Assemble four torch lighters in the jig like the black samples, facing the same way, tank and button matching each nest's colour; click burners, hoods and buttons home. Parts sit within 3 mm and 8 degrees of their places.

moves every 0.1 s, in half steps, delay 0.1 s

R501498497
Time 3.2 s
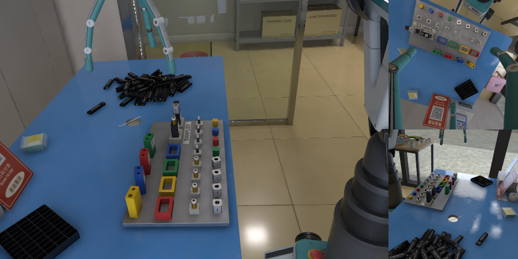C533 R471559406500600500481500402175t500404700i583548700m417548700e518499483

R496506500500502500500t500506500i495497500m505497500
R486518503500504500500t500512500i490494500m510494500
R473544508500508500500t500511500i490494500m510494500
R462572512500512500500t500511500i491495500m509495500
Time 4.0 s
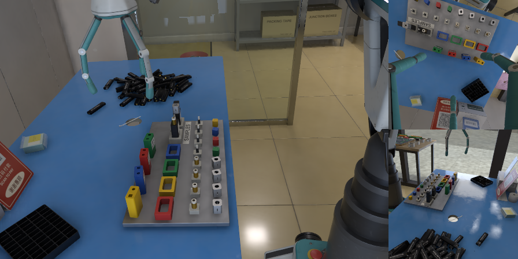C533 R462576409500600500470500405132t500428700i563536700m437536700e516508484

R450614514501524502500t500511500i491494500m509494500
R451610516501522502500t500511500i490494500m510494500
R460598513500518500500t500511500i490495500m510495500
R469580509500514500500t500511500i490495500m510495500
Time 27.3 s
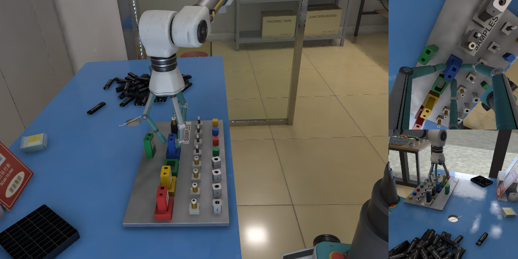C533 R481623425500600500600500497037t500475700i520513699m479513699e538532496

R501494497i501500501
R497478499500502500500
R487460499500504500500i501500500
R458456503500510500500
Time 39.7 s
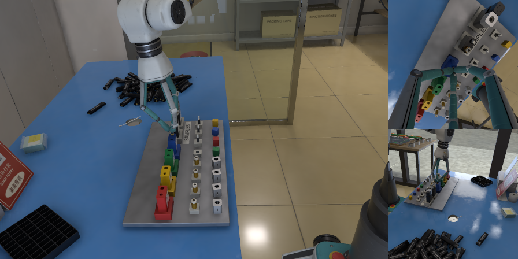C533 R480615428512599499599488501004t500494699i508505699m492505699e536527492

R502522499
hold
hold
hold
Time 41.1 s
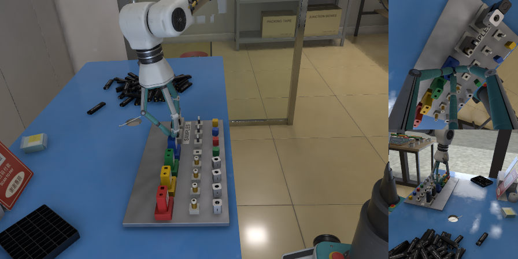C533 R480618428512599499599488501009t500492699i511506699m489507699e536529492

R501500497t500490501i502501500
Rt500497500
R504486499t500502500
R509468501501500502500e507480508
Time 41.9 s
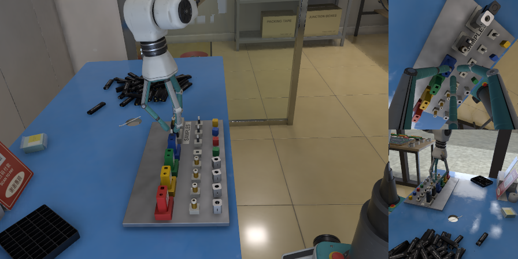C533 R483614429510600500600490500019t500484700i514508699m486508699e538526496

R585546534501506515500
R572552527500506511500
R549540516
R526524507500502504500
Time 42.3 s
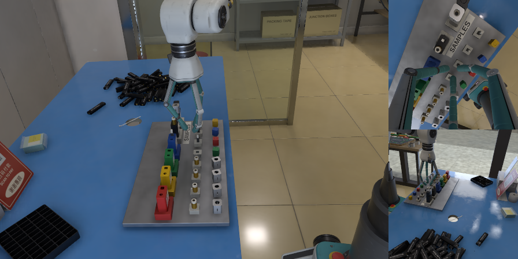C533 R495620435502600500600498497019t500484700i514508699m486508699e549530506

hold
hold
hold
hold
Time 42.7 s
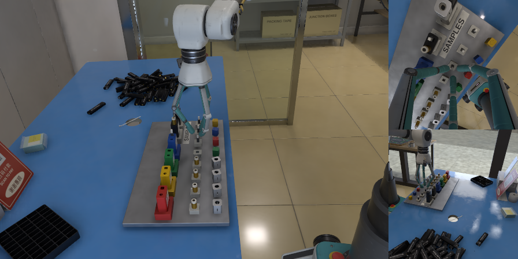C533 R498623436500600500600500496019t500484700i514508699m486508699e552532508

R500512500500490500500
R500526500500480500500
R502534499e497510497
R501530497500488500500e497510497
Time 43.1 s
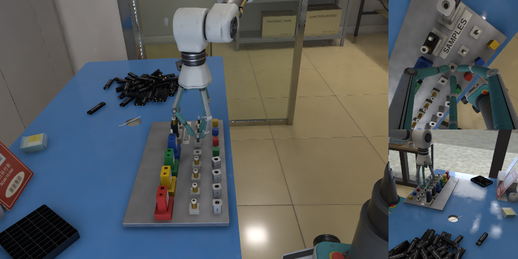C533 R498626436500600500600500502019t500484700i514508699m486508699e552533508

R501518497
hold
hold
Rt500503500i498499500m502499500
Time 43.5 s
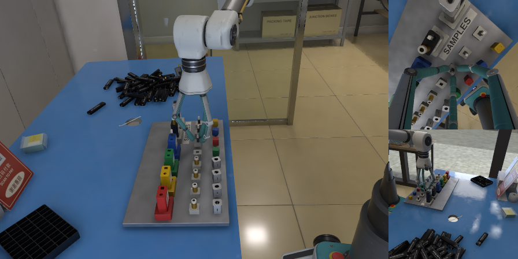C533 R498629436500600499600500506019t500484700i514508699m486508699e552534508

Rt500505500i496497500m504498500
Rt500505500i496497500
Rt500505500i496497500m504498500
Rt500505500i496498500m504498500
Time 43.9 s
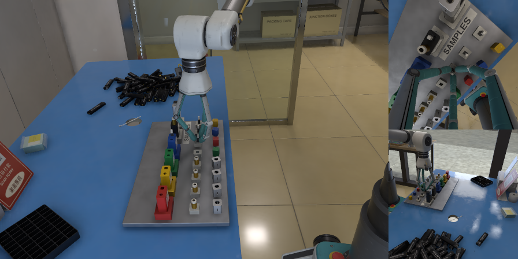C533 R498629436500600499600500506010t500489700i510505699m490506699e552534508

Rt500505500i496498500
Rt500502499i498499499m501499499
Rt500505497i493496497m506496497
Rm507496497
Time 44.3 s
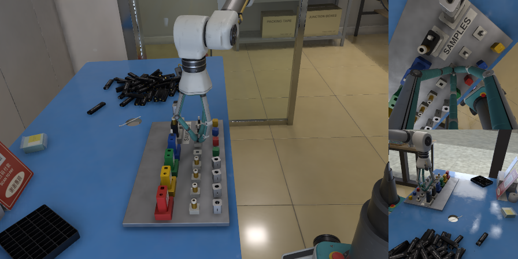C533 R498629436500600499600500506006t500491700i508504700m491505699e552534508

Ri494497498
Rt500504499
hold
hold
R501482497
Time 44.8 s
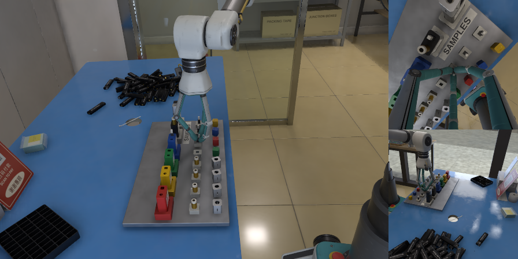C533 R498629436500600499600500506005t500492699i507504699m492505699e552534508

R497466493
R486450473
R469446452502500499500
R452444428
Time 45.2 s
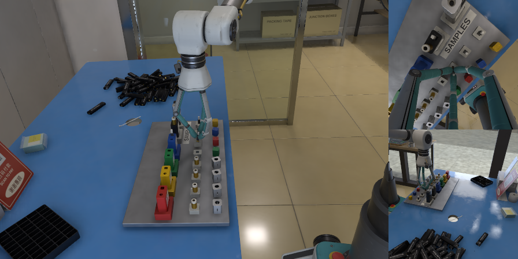C533 R498625435500600499600500506005t500492699i507504699m492505699e551532507

R439448412
R437450404e425476423
R437454404e431478423
R446466418e443484432
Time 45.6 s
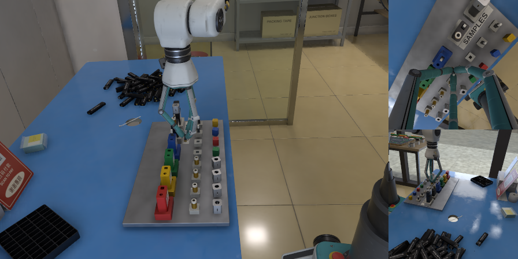C533 R490618425500600500600500506005t500492699i507504699m492505699e540528497

R459482436e459494447
R475494460
hold
hold
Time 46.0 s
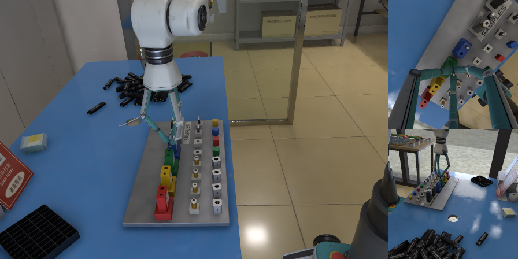C533 R481613412500600500600500506005t500492699i507504699m492505699e531526487

hold
hold
R499500498500502496500
R495504498500504489500
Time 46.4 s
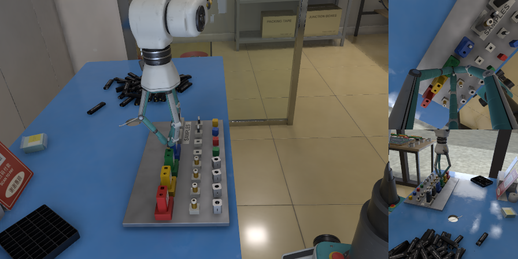C533 R480613411500600500600500506005t500492699i507504699m492505699e531526486

R495510498500504489500
R497514497502502493500
R501520497
R502522499
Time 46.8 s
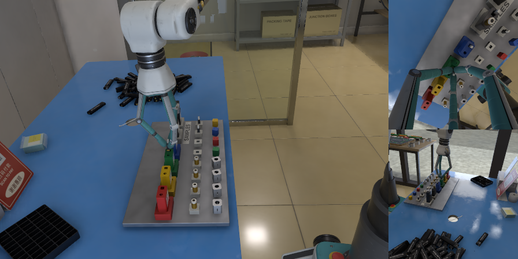C533 R480615411505600500600495504005t500492699i507504699m492505699e530527484

R501518497
hold
Ri493498497m506496498
hold
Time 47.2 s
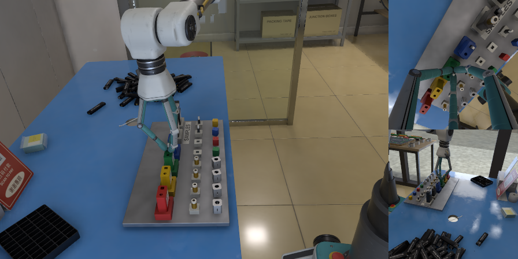C533 R480618411506600501600494504005t500492699i507504699m492505699e529529484

hold
Rt500502500i497499499m503498499
Rt500499500i501500500m501500500
Rm500501500
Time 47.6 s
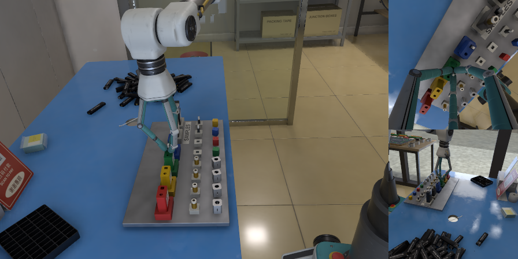C533 R480618411506600501600494504005t500492699i507505699m491505699e529529484

Rt500498500i502501500m499501500
Rt500498500i502501500m498501500
Rt500497500i502501500m497501500
Rt500494500i504502500m496502500
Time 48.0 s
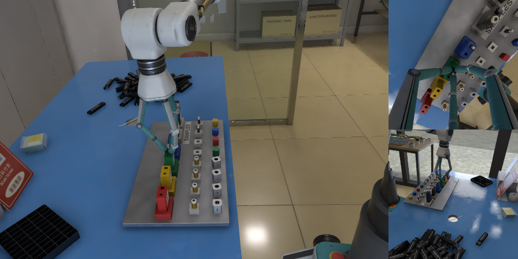C533 R480618411506600501600494504010t500489699i510506699m489506699e529529484

Ri504502500m498501500
Rm499501500
hold
R505488502
R509468514
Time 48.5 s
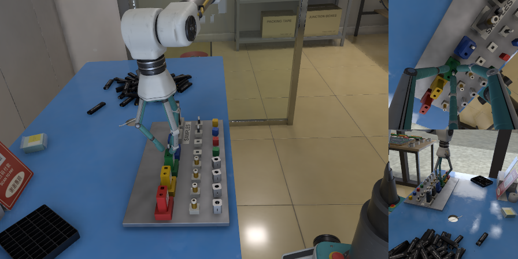C533 R480618411506600501600494504019t500484699i514508699m487508700e529529484

R521458539501502502500
R538466573499504503500e554480572
R555488601500506504500e578490595
R564512619500508504500e594504604
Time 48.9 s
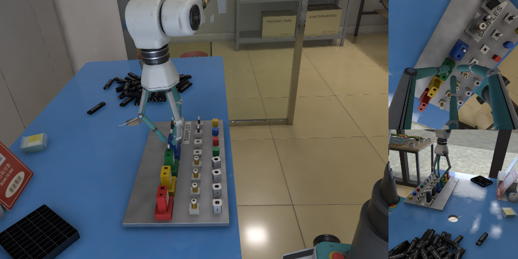C533 R482614416505600501600495503019t500484699i514508699m487508700e533526489

R566528625500508506500e604516602
R565538623500508504500e610522596
R560540610500506504500e602524579
R547540587e584522560
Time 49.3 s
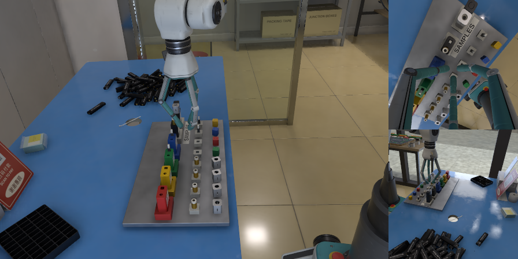C533 R492617436501600500600499499019t500484699i514508699m487508700e549528506

R534532558501502502500
R517520530
R509508512
hold
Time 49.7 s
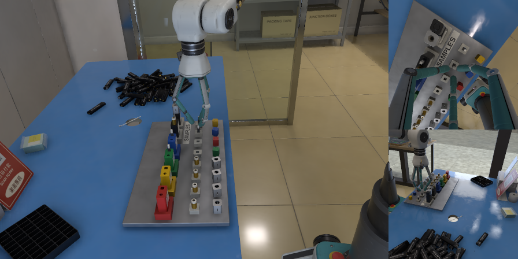C533 R498623448500600499600500497019t500484699i514508699m487508700e560531514

hold
hold
R501512497
R501524497500498500500
R501532497
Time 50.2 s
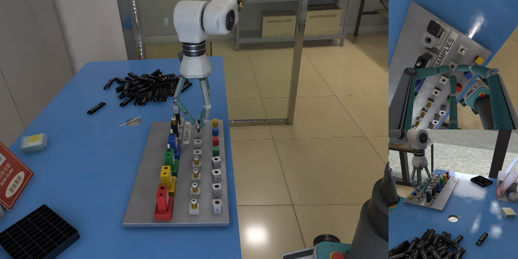C533 R499623449500600500600500497019t500484699i514508699m487508700e561531514

R501528497
R502518499
hold
hold
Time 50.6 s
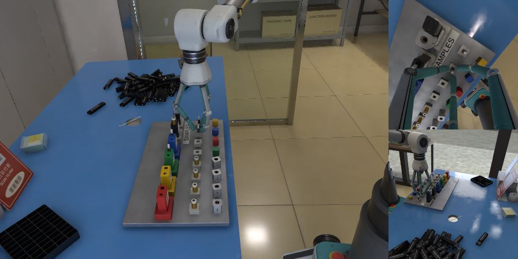C533 R499629449500600499600500498019t500484699i514508699m487508700e560533513

Rt500502500i498499500m502498500
R501498497t500504500i496498500m504497500
Rt500504500i496498500m504497500
Rt500504500i496498500m504498500
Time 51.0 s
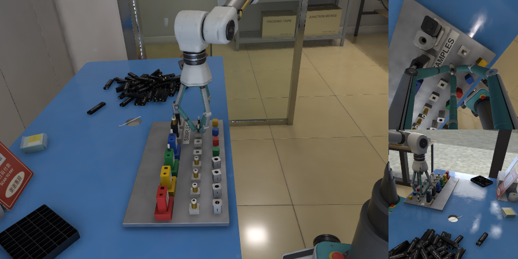C533 R499629449500600499600500498014t500486699i512507699m489506700e560534513

Rt500504500i496498500m504498500
Rt500504500i496498500m504498500
Rt500501500i499499500m502499500
Rt500504498i494496497m507496497
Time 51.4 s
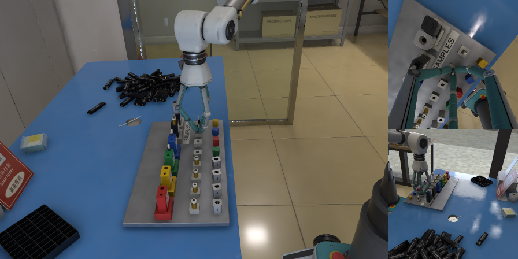C533 R499629449500600499600500498007t500490700i509505700m492505700e560534513

hold
hold
Ri494497498
Rm505497498
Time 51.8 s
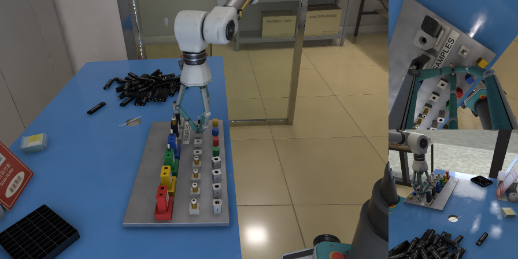C533 R499629449500600499600500498005t500490699i508504699m493504700e560534513

hold
hold
R500480496
R498464490
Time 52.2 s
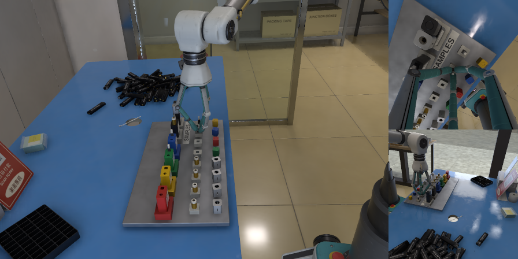C533 R499629449500600499600500498005t500490699i508504699m493504700e560534513

R489452466
R480452435e452478469
R469456400e425478449
R462460382e411480433
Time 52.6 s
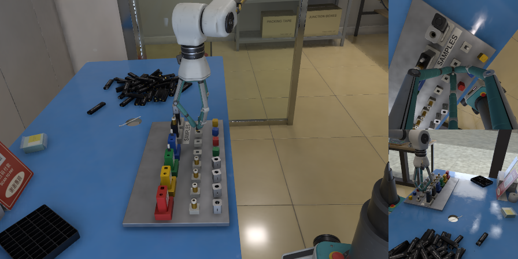C533 R497623444500600499600500498005t500490699i508504699m493504700e557531512

R459462372e406484420
R458462369e407486411
R459464366e412488407
R459466366e416490401
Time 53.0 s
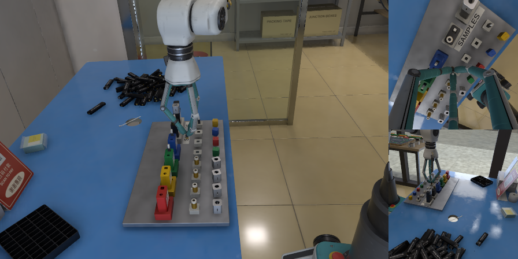C533 R491618428500600500600500498005t500490699i508504699m493504700e542528499

R459468368e424490400
R461472373
R468488392
R476502419
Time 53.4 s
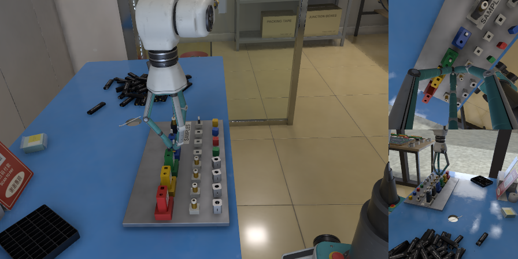C533 R483612404500600500600500498005t500490699i508504699m493504700e528526483

R486510452
hold
hold
hold
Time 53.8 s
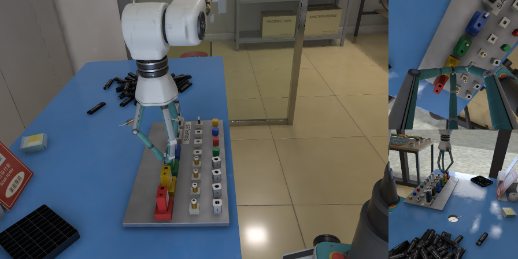C533 R480613394500600500600500498005t500490699i508504699m493504700e523527474

hold
R499502498499500498500
R499506498500500496500
R499510496
R499514496
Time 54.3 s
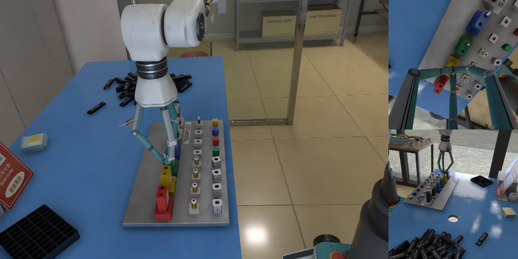C533 R480614394501600499600499498005t500490699i508504699m493504700e523528474

R501520497
R501522497
R502518499
hold
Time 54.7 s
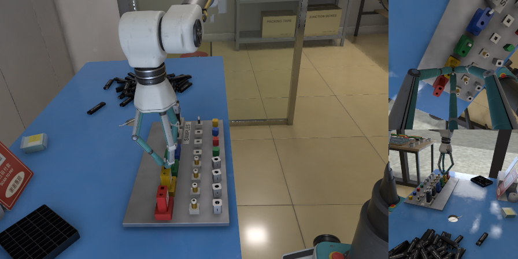C533 R480617394502600500600498498005t500491699i508504699m493504700e523529473

hold
R501500497
hold
hold
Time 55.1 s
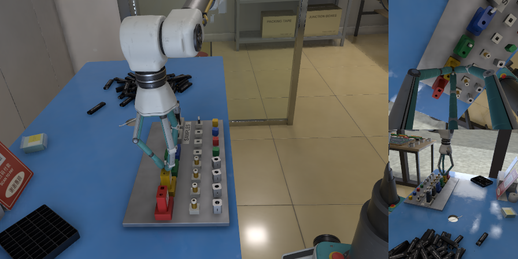C533 R480618394502600500600498498005t500491699i508504699m493504700e523530473

hold
Rt500503499i495498498m504498498
Rt500501500i498499500m501499500
Rt500499500i501500500m499500500
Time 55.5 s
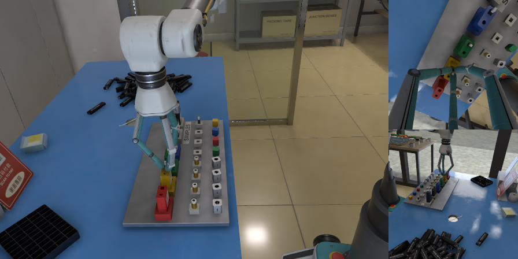C533 R480618394502600500600498498005t500490699i508504699m493504699e523530473

Rt500499500i501501500m499501500
Rt500498500i502501500m498501500
Rt500497500i502501500m498501500
Rt500496500i505503500m494503500
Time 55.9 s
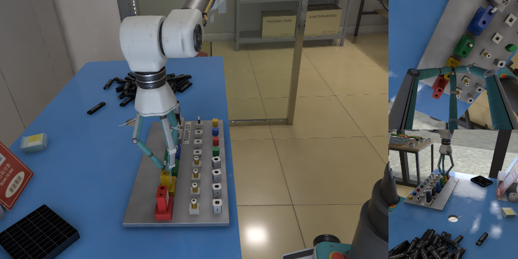C533 R480618394502600500600498498008t500489699i509505699m491505699e523530473

Rm494504500
hold
Rt500499500
R502494499
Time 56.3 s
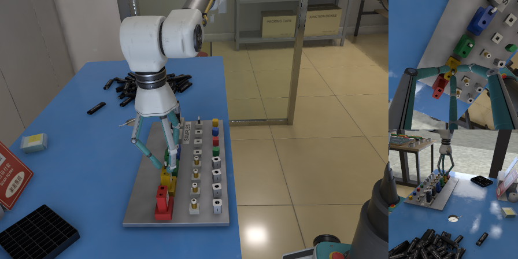C533 R480618394502600500600498498019t500485699i514508699m486508699e523530473

R504478505500498500500i499500500
R507460519500494500500
R516456548500488500500m501499500e525472544
R525462578500484500500e541474570
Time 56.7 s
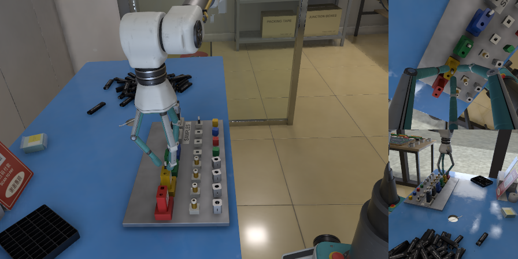C533 R480616395502600500600498499020t500484699i514508699m485509699e523529474

R531480606500480500500e557484590
R536498619500476500500e567498599
R536512625500472500500e576506600
R537518627501468502500e581510596
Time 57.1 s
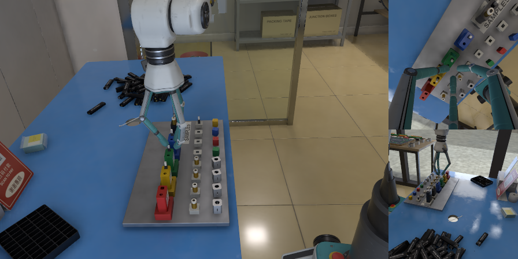C533 R484612410502600499600498509019t500484699i514508699m486508699e531526487

R537520627501468502500
R538522625501468502500
R538524625501468502500
R538524625500470500500
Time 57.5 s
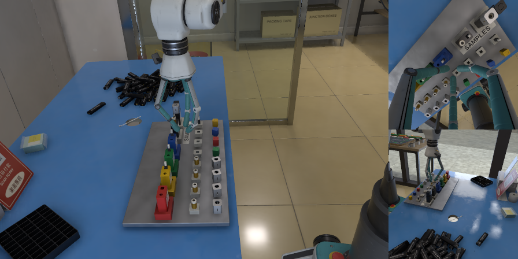C533 R489615428501600499597499524019t500484699i514508699m486508699e545527502

R537522623500472500500e595510567
R535522617500476500500e592506558
R529524596503482501500
R522524571503488501500
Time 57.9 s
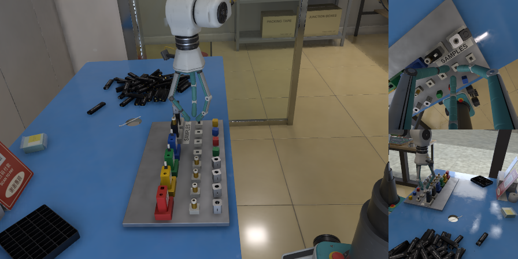C533 R495619448501600499592500540019t500484699i514508699m486508699e561529514

R515520541
hold
hold
hold
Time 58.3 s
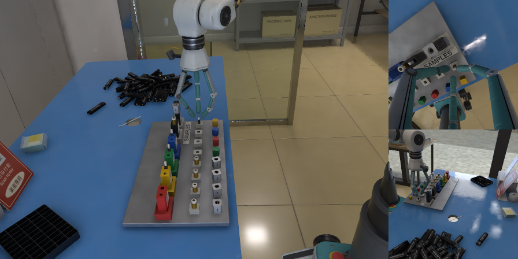C533 R498623460500600500589500546019t500484699i514508699m486508699e568531517

hold
R502496499500512500500
R502496499500526500500
R504496499500538500500
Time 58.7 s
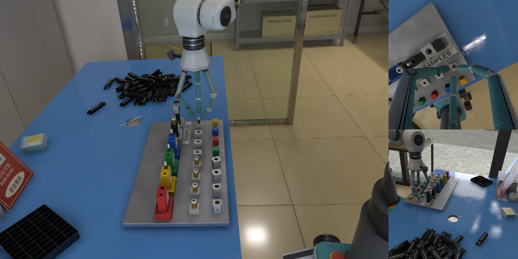C533 R498623461500600500590500544019t500484699i514508699m486508699e568531517

R504496499500542500500
R504498499500544500500
R504498499500544500500
R504498499500544500500
